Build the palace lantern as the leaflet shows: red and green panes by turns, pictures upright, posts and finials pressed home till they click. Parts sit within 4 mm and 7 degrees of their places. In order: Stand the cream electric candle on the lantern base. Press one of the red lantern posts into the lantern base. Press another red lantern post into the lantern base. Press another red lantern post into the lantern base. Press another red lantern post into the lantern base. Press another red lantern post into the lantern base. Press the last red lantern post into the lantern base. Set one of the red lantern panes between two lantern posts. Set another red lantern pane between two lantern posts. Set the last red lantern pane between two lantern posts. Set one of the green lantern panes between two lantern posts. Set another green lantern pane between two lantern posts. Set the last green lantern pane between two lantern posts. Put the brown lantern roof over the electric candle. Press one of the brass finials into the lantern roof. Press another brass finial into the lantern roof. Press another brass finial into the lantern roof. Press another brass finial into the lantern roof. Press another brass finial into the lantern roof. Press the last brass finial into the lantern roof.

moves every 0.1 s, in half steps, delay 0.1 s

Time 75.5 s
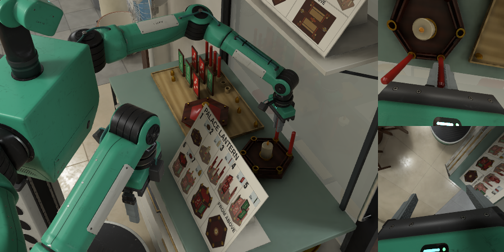C543 R466689392499600500531500595110e417673325 L570780537500600500462500593013e495693583

hold
hold
L496496502
hold
hold
L497496500500500500513
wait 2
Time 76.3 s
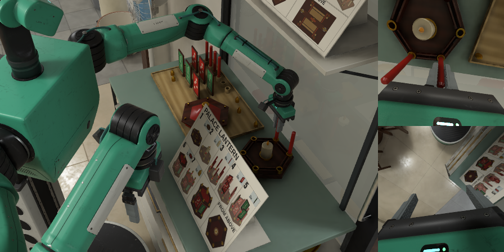C543 R466689392499600500531500595110e417673325 L570780537499600500462500593024e495693583

hold
L497494500
L497476500
L497450500
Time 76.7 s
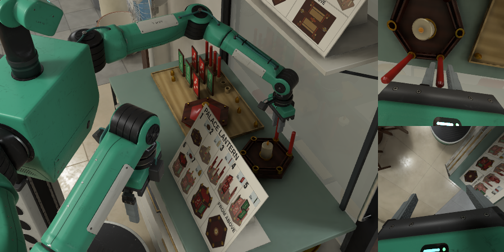C543 R466689392499600500531500595110e417673325 L570779537500600500462500593026e495693583

L497424500
L496410504e495464511
L487412526e482460525
L473428552
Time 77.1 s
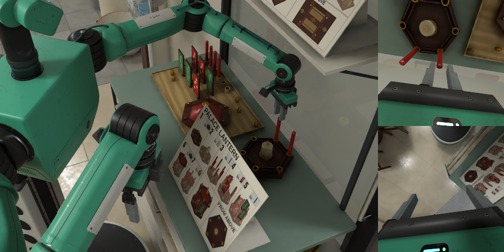C543 R466689392499600500531500595110e417673325 L570763539500600500462500593026e493687587

L461452576
L455474592
L452490598
L451498596500500500503
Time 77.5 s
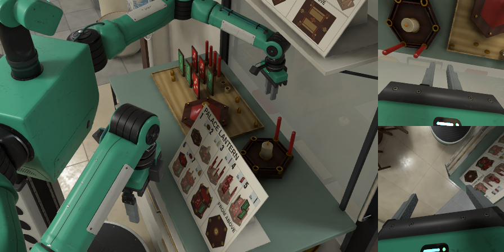C543 R466689392499600500531500595110e417673325 L562754556500600500462500593026e483683600

L449500595
L448502597
L449504595
L448504594
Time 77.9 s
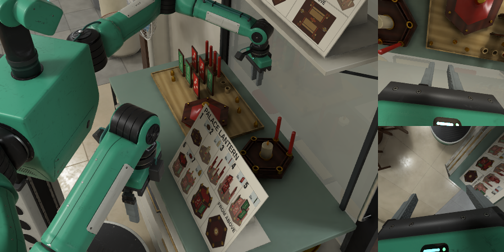C543 R466689392499600500531500595110e417673325 L551755577500600500462500593029e468685613

L449504595
L449502595
L449500595
L449500595
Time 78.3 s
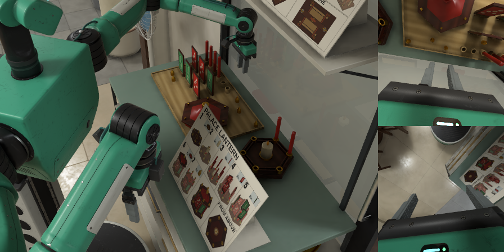C543 R466689393499600500531500595110e417673325 L540756599500600500462500593029e452686622

L448500597
L449500595
L452502595e452510513
L452506595e455512510
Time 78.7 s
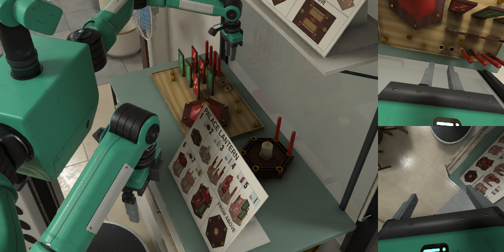C543 R466689392499600500531500595110e417673325 L529757620500600499462500593029e439687627

L456514585e466510507
L464522568
L479532540
L491534516
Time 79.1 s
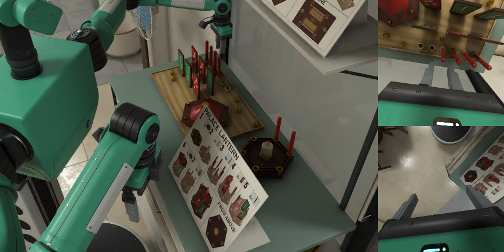C543 R466689393499600500531500595110e417673325 L521761638500600499462501593029e430689630

L497520500
hold
hold
hold
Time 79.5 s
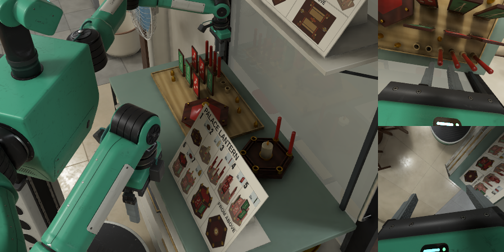C543 R466689392499600500531500595110e417674325 L521765638500600500462500593029e430689630

hold
L499498499500502500500
L500498497
hold
hold
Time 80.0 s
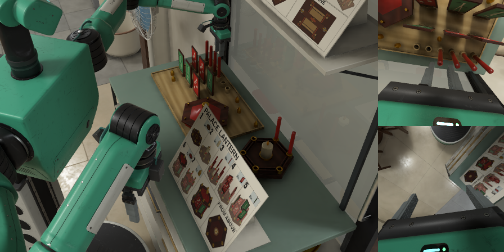C543 R466689392499600500531500595110e417673325 L521765638500600500463500593029e430689630

hold
L497512497
L497528497
L497540497
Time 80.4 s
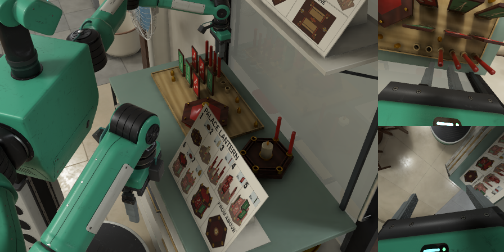C543 R466689392499600500531500595110e417673325 L521767638500600500463500593029e431689630

L497548497
L497550497
L497548497
L497538500
